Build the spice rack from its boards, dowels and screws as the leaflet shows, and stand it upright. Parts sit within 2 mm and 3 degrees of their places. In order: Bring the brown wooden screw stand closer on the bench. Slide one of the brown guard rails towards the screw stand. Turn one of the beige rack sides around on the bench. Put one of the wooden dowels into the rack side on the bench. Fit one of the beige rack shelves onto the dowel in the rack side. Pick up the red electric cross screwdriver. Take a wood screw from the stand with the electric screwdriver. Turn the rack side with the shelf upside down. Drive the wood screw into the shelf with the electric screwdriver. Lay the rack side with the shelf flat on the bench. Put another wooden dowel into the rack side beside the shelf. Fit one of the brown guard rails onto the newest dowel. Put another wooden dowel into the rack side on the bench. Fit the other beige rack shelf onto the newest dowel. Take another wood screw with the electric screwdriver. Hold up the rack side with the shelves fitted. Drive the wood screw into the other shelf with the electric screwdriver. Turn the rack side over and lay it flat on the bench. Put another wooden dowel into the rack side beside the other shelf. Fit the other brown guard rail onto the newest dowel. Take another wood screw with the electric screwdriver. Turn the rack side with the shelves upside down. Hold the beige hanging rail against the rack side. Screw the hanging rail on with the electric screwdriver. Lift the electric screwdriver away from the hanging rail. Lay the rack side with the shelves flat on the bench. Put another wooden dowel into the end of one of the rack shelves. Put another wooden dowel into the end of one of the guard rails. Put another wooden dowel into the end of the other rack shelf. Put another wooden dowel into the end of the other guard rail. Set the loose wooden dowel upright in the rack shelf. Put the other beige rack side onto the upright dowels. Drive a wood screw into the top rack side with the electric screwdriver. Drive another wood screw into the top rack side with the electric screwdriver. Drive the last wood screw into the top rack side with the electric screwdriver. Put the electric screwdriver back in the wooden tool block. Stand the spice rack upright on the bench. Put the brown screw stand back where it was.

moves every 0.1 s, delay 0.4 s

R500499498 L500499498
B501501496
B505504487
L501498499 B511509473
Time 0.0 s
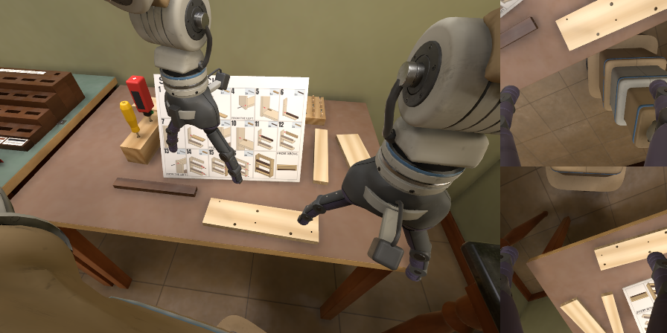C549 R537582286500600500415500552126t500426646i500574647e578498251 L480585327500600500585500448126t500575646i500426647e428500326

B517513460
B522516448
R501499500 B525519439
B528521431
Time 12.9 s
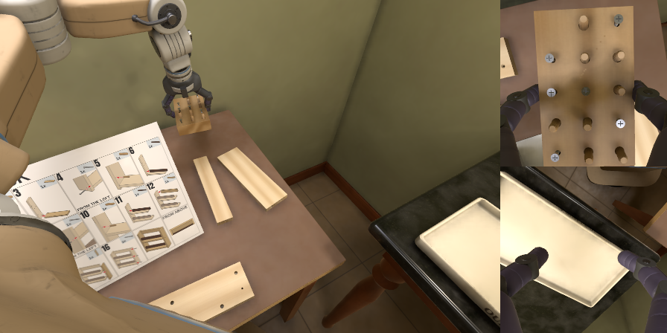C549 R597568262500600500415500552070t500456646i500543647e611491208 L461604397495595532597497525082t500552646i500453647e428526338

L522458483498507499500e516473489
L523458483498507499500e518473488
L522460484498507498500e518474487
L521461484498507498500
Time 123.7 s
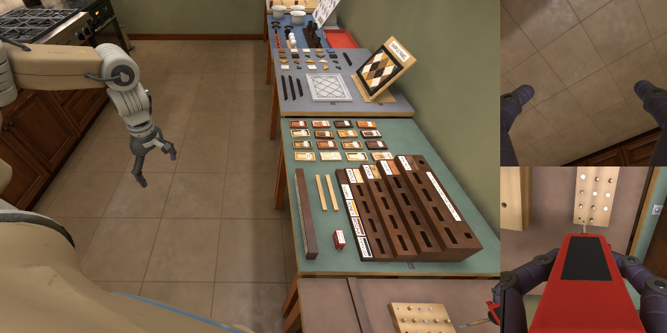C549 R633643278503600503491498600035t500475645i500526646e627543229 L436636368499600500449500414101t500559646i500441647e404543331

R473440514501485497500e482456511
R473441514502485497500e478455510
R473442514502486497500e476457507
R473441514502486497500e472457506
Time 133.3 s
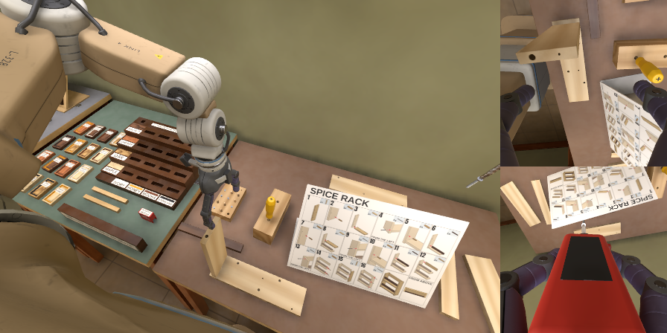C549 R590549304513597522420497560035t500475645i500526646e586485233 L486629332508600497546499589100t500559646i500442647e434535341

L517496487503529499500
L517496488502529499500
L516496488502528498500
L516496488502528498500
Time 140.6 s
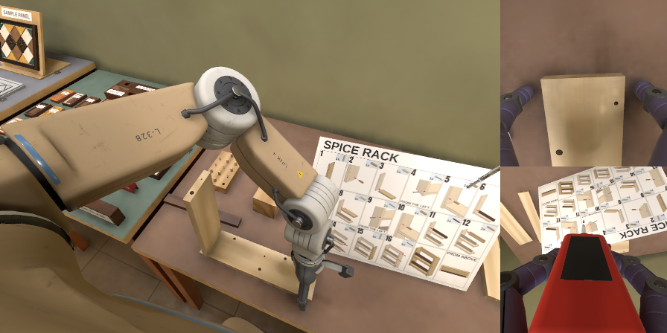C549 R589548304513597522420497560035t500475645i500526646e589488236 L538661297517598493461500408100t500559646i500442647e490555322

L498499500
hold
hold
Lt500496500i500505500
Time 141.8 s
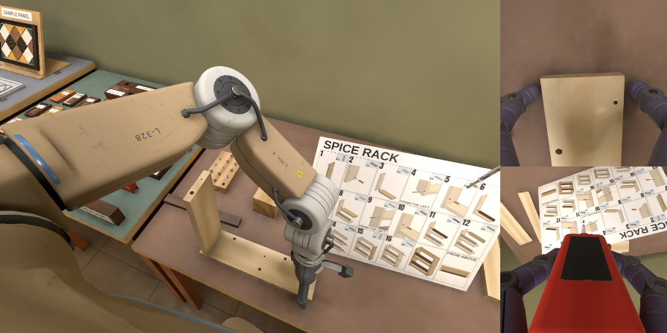C549 R589548304513597522420497560035t500475645i500526646e589488236 L537661297517598493461500408088t500553646i500449647e490555323

Lt500496500i500499500
Li500499500
Lt500501500i500502500
Lt500485499i500527496
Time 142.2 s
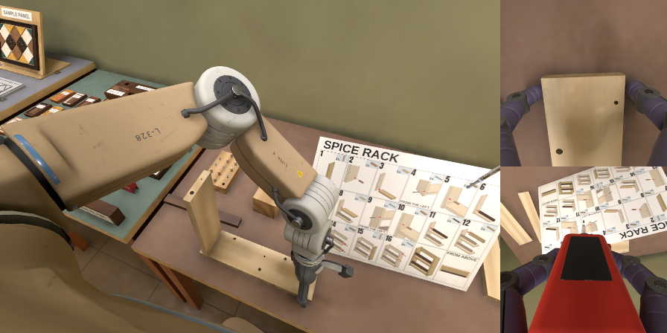C549 R589548304513597522420497560035t500475645i500526646e589488236 L537661297517598493461500408080t500550646i500454647e490555323

Lt500468495i500550486
Lt500455488i500561474
hold
L499498499t500452485i500560472
L499493499t500453486
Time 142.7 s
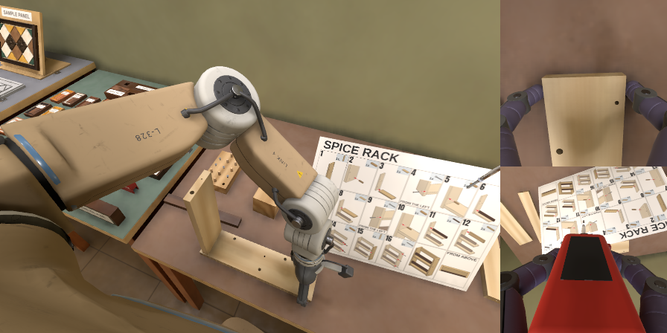C549 R589548304513597522420497560035t500475645i500526646e589488236 L537661297517598493461500408075t500548646i500457646e490555323

L500487499i500561472
L500482499
L501478499
L502471498
L503464498
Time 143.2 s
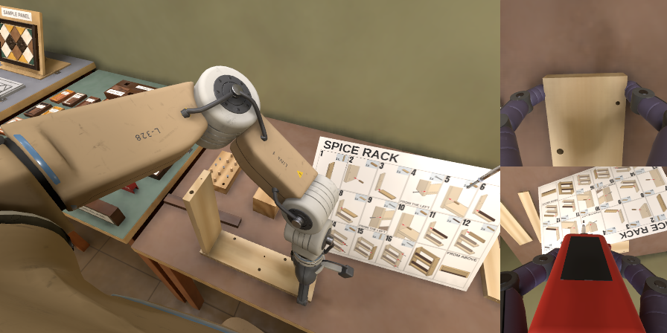C549 R589548304513597522420497560035t500475645i500526646e589488236 L537660297517598493461500408072t500546646i500457646e490553323

L503454497
L504447497
L504444497
L505443496
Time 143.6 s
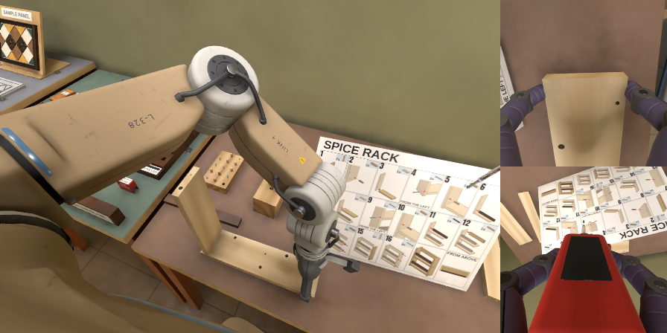C549 R589548304513597522420497560035t500475645i500526646e589488236 L538649297517598493461500408072t500546646i500457646e490545324

L505443496
L505444496
L504447497
L500451499
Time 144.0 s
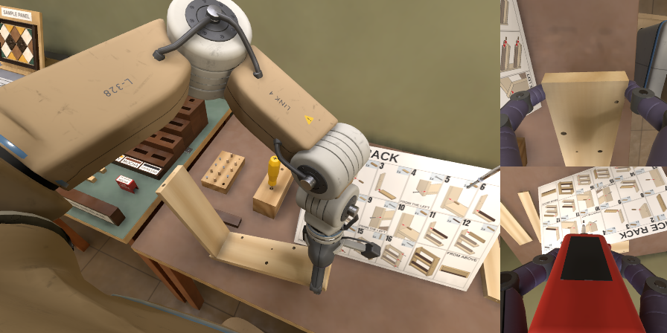C549 R589548304513597522420497560035t500475645i500526646e589488236 L540628296517598493461500408072t500546646i500457646e487528324

L485464505
L470476511
L461484515
L459487516
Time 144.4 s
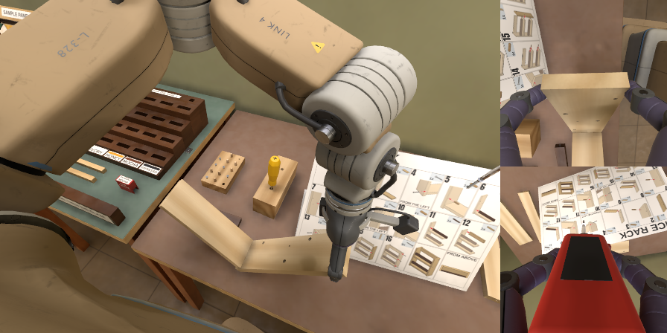C549 R589548304513597522420497560035t500475645i500526646e589488236 L542605295517598493461500408072t500546646i500457646e483514322

L460490515
L460493515
L462496514
L466498512
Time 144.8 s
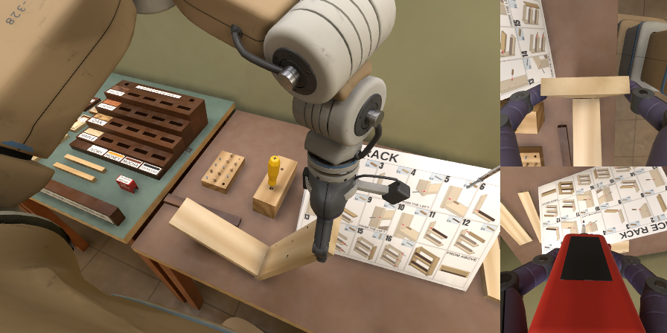C549 R589548304513597522420497560035t500475645i500526646e589489236 L530595300518598493461501408072t500546646i500457646e468509328

L474500509e476500503
L482500506
L492500502
L498500499
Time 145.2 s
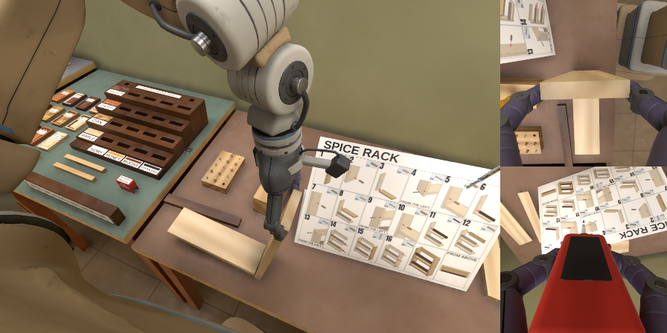C549 R589548304513597522420497560035t500475645i500526646e589489236 L514593307518598493461501408072t500546646i500457646e452508332

L500500498
hold
L500498499500500500500
hold
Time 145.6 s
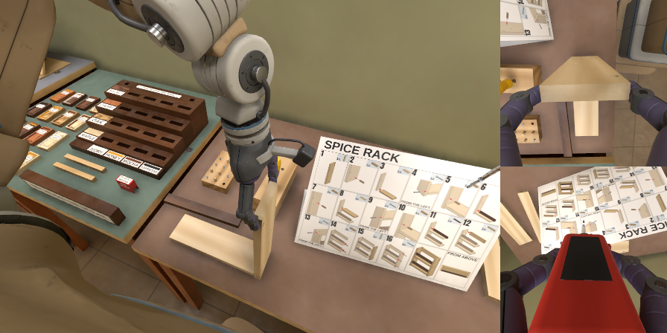C549 R589548304513597522420497560035t500475645i500526646e589488236 L508592310518598493461501408072t500546646i500457646e447508333

hold
L500498498
hold
L500499498t500476496i500535492
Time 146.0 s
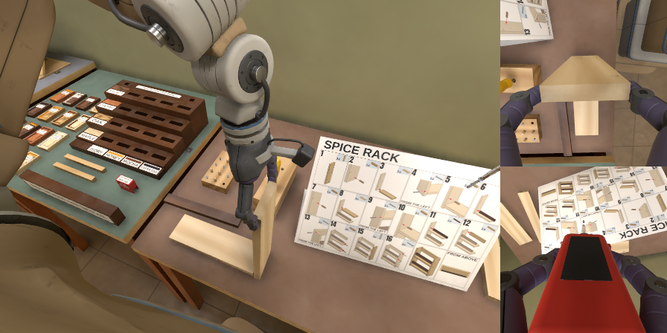C549 R589548304513597522420497560035t500475645i500526646e589488236 L508592310518598493461501408072t500546646i500457646e446508333

Lt500500499i500500501
Lt500502500i500498500
Lt500504500i500497500
Lt500507501i500493500
Lt500507501i500493500
Lt500503500i500494500
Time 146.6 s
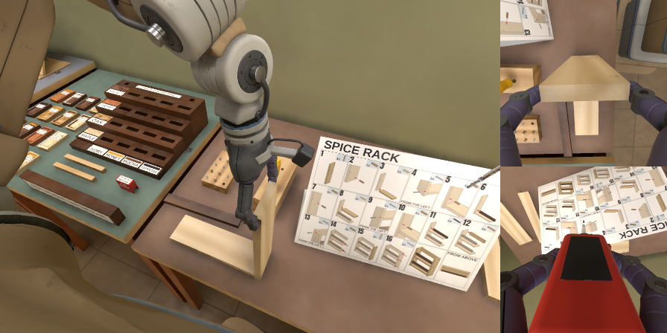C549 R589548304513597522420497560035t500475645i500526646e589488236 L508592310518598493461501408077t500548645i500454647e446508333

Lt500499500i500498500
hold
Li500501500
hold
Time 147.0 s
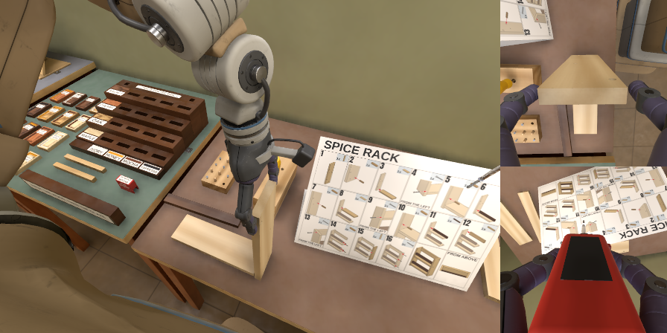C549 R589548304513597522420497560035t500475645i500526646e589488236 L508592310517598493461501408090t500554646i500447647e446508333

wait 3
L500499498500500501500
hold
hold
L500498498
hold
L500499498500500501500
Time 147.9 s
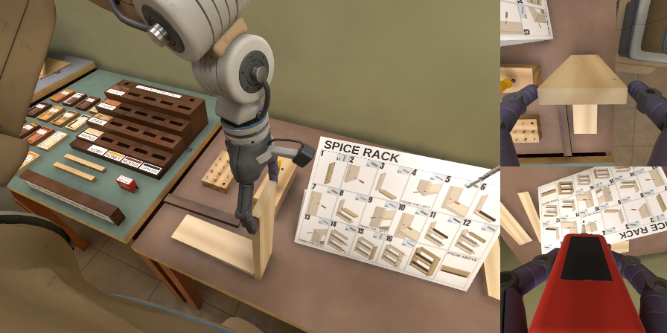C549 R589548304513597522420497560035t500475645i500526646e589488236 L508592310517598493461500408088t500553646i500448647e447508333

L501503498502500505500
L502507497505501510500
L504510497507501516500
L505512496509500520500
L505514496510500522500e565493466
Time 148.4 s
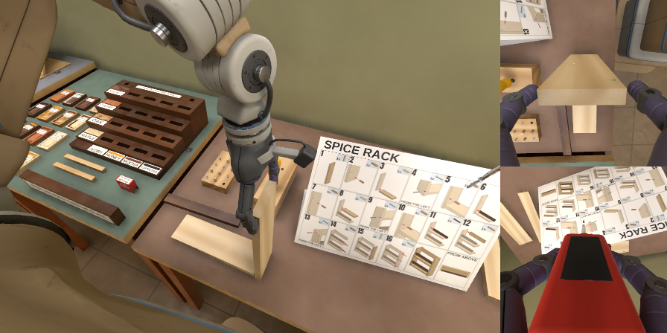C549 R589548304513597522420497560035t500475645i500526646e589488236 L508593310515599493461500408088t500553646i500448647e450507332

L504516496510500521500e563495459
L502519498507500516500e548506469
L501524498504501509500
L500524499502501504500
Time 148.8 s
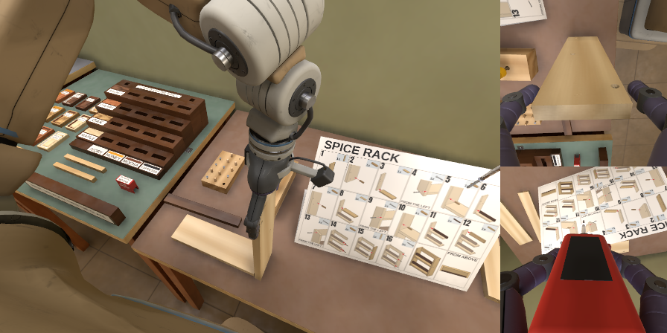C549 R589548304513597522420497560035t500475645i500526646e589488236 L509598309490599504460500408088t500553646i500448647e473505322

L500520499
L500518499501500501500
L499518498
L500518498
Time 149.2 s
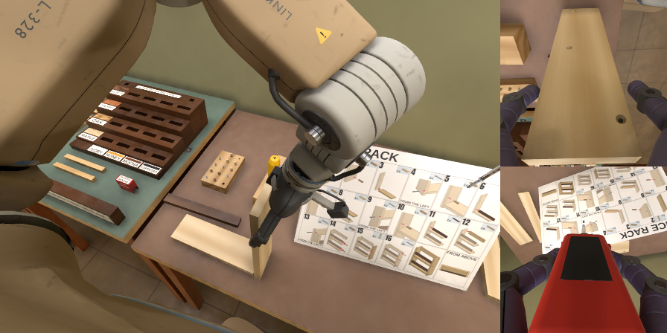C549 R589548304513597522420497560035t500475645i500526646e588488236 L509607309470595513460500409088t500553646i500448647e488509314

L500518499500500500500
L500518499
L499518499501500500500
L499518498
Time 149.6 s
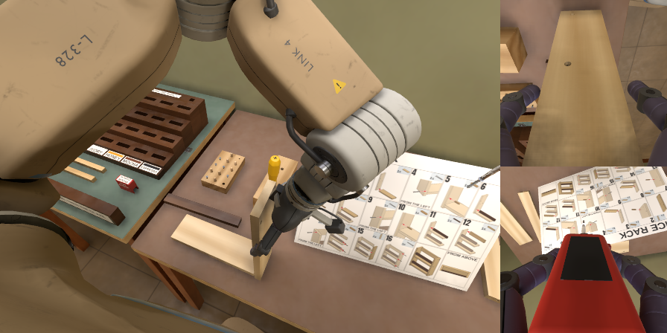C549 R589548304513597522420497560035t500475645i500526646e589488236 L510615308468594514460500409088t500553646i500448647e493515314

L500517499500500501500
L500518499500500501500
L500518499
L500516499501500500500e504519502
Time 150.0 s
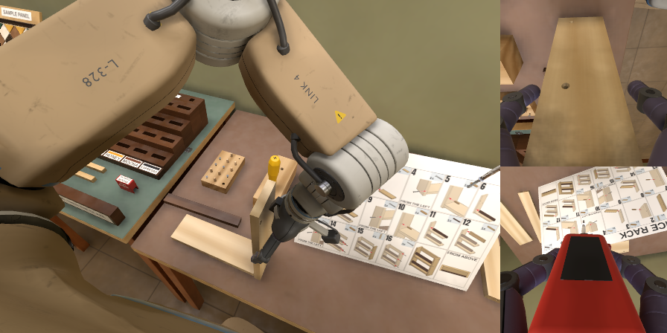C549 R589548304513597522420497560035t500475645i500526646e589488236 L510624308468594514460500408088t500553646i500448647e496522313

L499513499e503518502
L499507499e501511502
hold
hold
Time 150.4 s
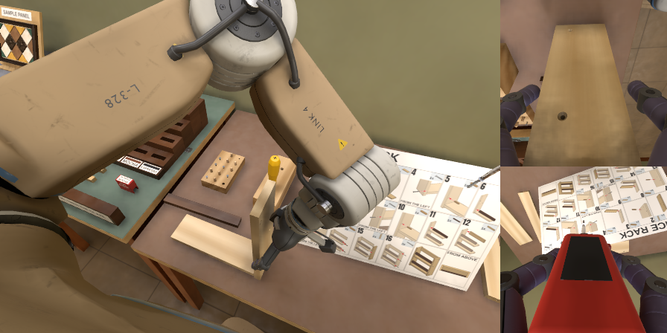C549 R589548304513597522420497560035t500475645i500526646e589488236 L510632308466593514460499408088t500553646i500448647e499529313

hold
hold
hold
L498498500
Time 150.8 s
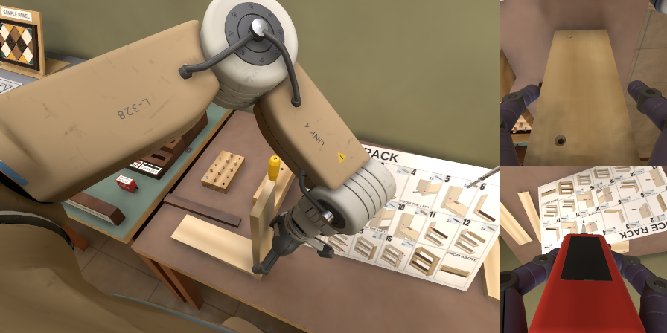C549 R589548304513597522420497560035t500475645i500526646e589488236 L511635308466593515460500408088t500553646i500448647e499532313

hold
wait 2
L498499501
L497500502
L497500502
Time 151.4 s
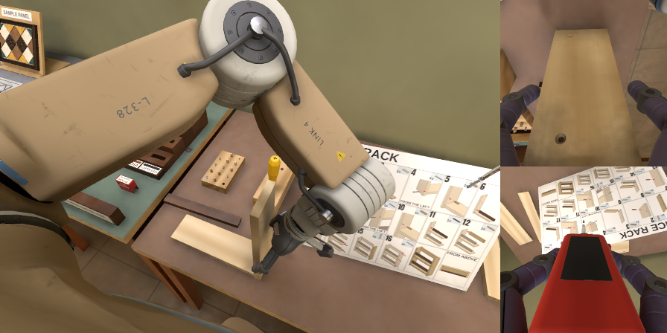C549 R589548304513597522420497560035t500475645i500526646e589488236 L510635308466593515460500408088t500553646i500448647e499532314

hold
hold
hold
L499498498t500496500i500505500
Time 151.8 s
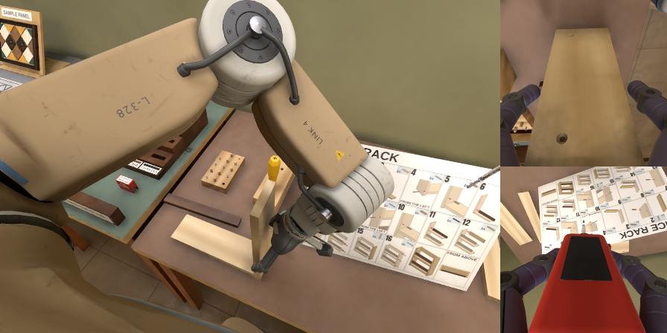C549 R589548304513597522420497560035t500475645i500526646e589488236 L510635309466593515460500408088t500553646i500448647e498532314

L499497498
Lt500496500i500505500
Li500505500
Lt500498500i500505500
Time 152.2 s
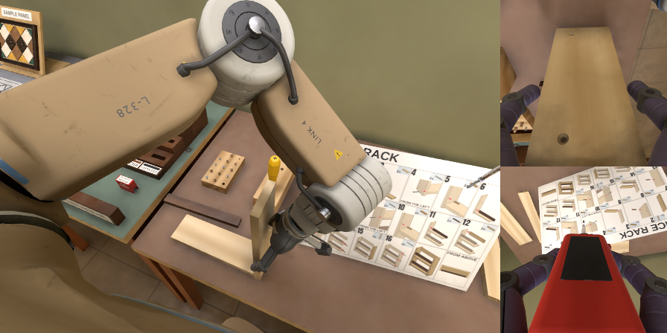C549 R589548304513597522420497560035t500475645i500526646e589488236 L510635309466593515460500408088t500553646i500448647e498532314

Lt500502500i500501500
Lt500490500i500518499
Lt500472496i500542490
Lt500457489i500560476
Lt500457488i500559475
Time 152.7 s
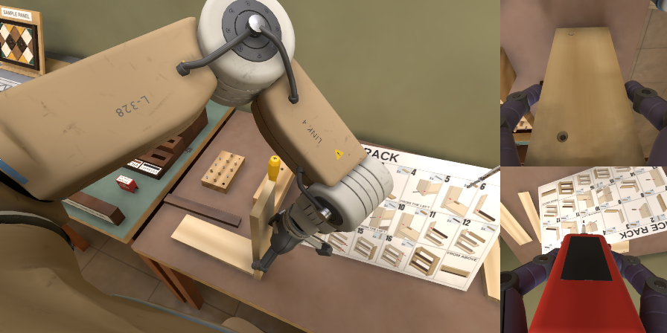C549 R589548304513597522420497560035t500475645i500526646e589488236 L510635309466593515460500408078t500548646i500453647e498531314

Lt500454486i500562472
hold
Li500562471
hold
hold
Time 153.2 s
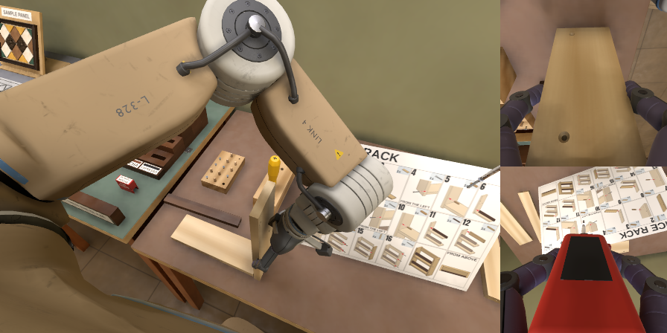C549 R589548304513597522420497560035t500475645i500526646e589488236 L510635309466593515460500408072t500545646i500456646e498532314

L505494496499500498500
L512489494498500495500
L519483491497500493500
L524476488496500491500
L531471485495500489500
L537468483494500487500
L540468482494500485500
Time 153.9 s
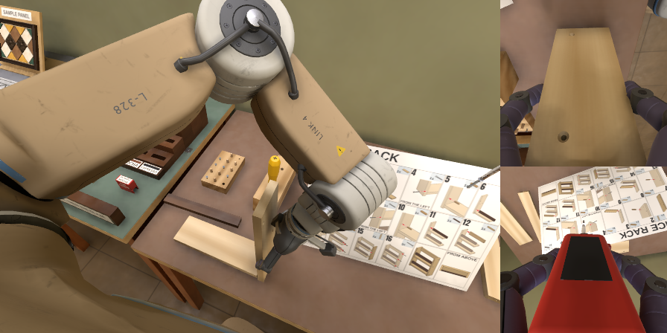C549 R589548304513597522420497560035t500475645i500526646e589488236 L514632307471595513460500408072t500545646i500456646e497529314

L540469482494500485500
L541470481494500485500
L541471481493500485500
L543472481493500484500
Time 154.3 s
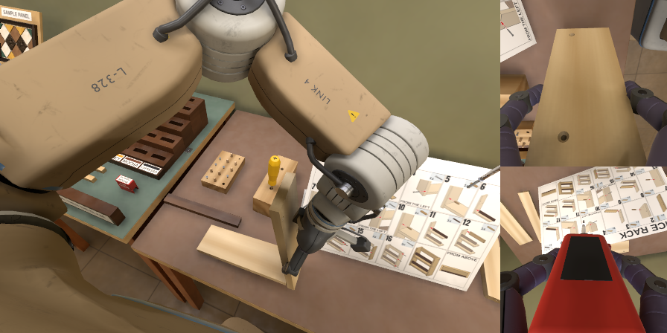C549 R589548304513597522420497560035t500475645i500526646e589488236 L529621300487599505460500408072t500545646i500456646e495521314

L543474480493500484500
L543476480494500484500
L541480481494500485500
L536484483494500486500
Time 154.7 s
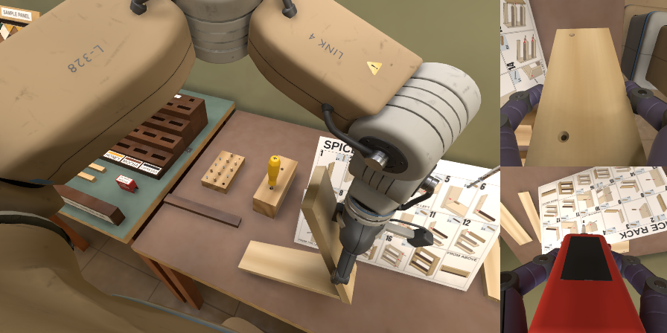C549 R589548304513597522420497560035t500475645i500526646e589488236 L547609292509599496460500409072t500545646i500456646e494517314

L529487486495500488500
L521490490497500491500
L512493494498500494500
L500494499498500496500
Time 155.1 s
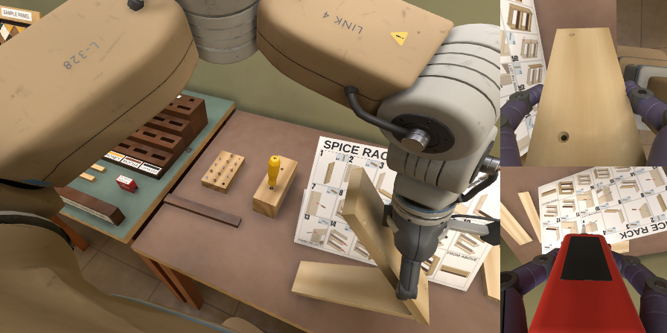C549 R589548304513597522420497560035t500475645i500526646e589488236 L567600284531594486460500408072t500545646i500456646e495518312

L487494504
L477493509
L470493512
L464495513500500500500
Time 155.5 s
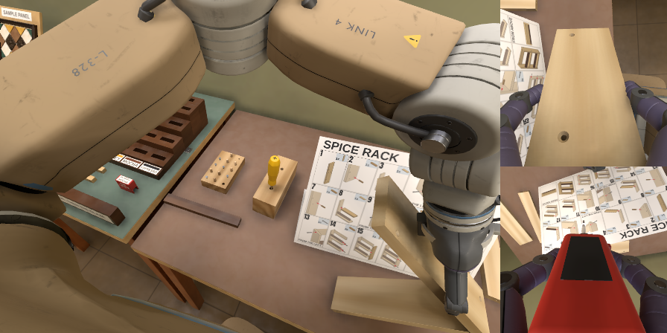C549 R589548304513597522420497560035t500475645i500526646e588488236 L575597280541589482460500408072t500545646i500456646e495520313

L462497514
L460499515
L460502516
L460505516
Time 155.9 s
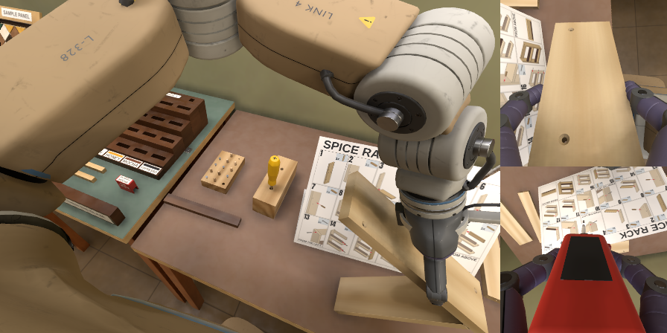C549 R589548304513597522420497560035t500475645i500526646e589488236 L566594284543589481460500408072t500545646i500456646e486517321

L460507515
L464509513
L469510511
L477509508
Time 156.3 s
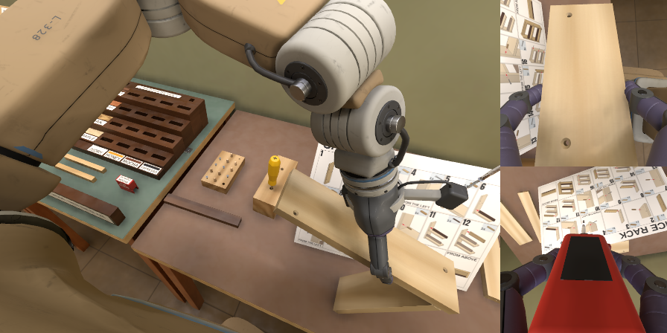C549 R589548304513597522420497560035t500475645i500526646e589488236 L550594291543588482460501408072t500545646i500456646e471517330

L486507504
L493504501
hold
hold
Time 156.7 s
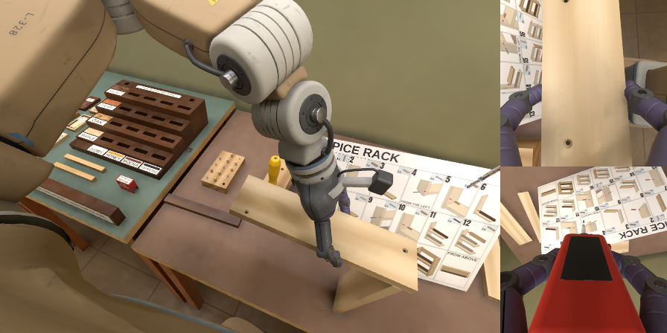C549 R589548304513597522420497560035t500475645i500526646e589488236 L536597297543588482460501408072t500545646i500456646e459519336

hold
R489500494498500501500e493498502
R476502490495500503500e487496501
R463503485493501505500e480493502
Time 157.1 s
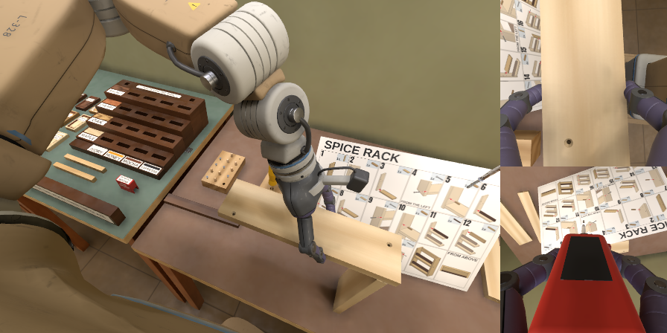C549 R589548304513597522420497560035t500475645i500526646e589488236 L533598299543588482460501408072t500545646i500456646e458520336

R454505482491501506500e475492502
R452506481490500506500e474492501
R453506482490500507500e476494502
R464504485492500506500e483498504
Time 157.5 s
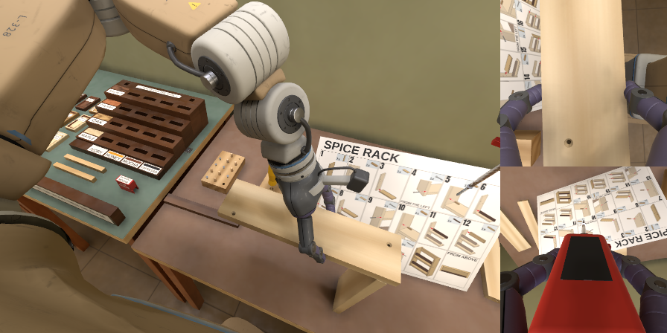C549 R580550300509598516421497561035t500475645i500526646e584486235 L533598298543588482460501408072t500545646i500456646e457520336

R475502489494500504500e490502505
R488500493e495502504 L501501498
R497499497e499502502
R500499498e500501501
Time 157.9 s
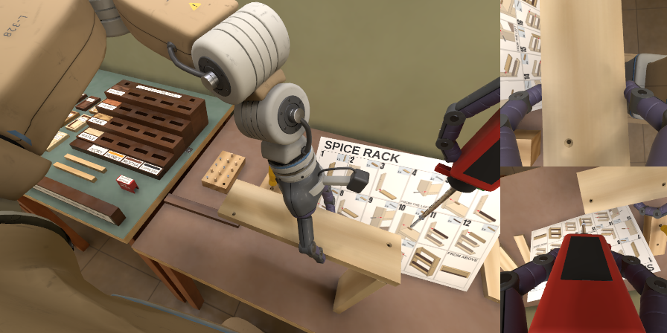C549 R561553294501600502421499561035t500475645i500526646e576484236 L533598299543588482460501408072t500545646i500456646e458520336

Re500501501
hold
hold
R500502498500500501500
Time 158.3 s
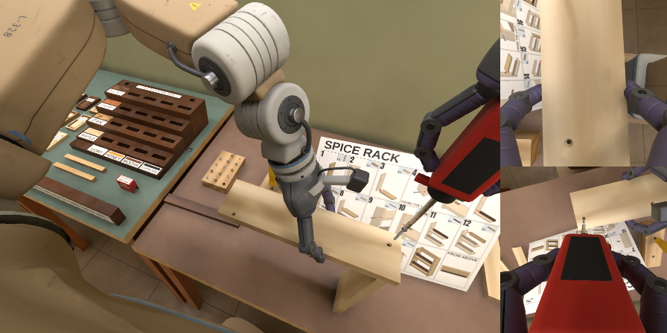C549 R558553293499600500421500561035t500475645i500526646e574484237 L533598299543588482460501408072t500545646i500456646e458520336

R500506497
R500506497
R500503498
R500502498
R500503498
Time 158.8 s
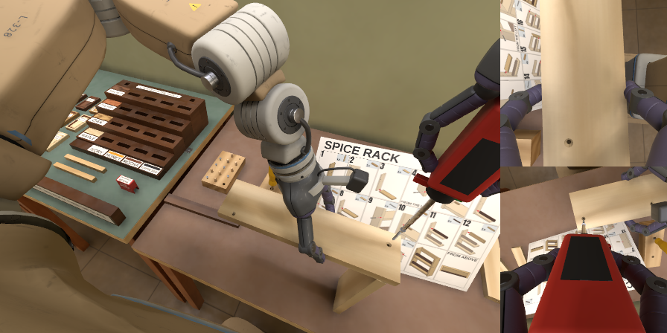C549 R558555293499600500421499561035t500475645i500526646e576485237 L533598299543588482460501408072t500545646i500456646e458520336

R501504498
R501506498
R500506498
R500505497
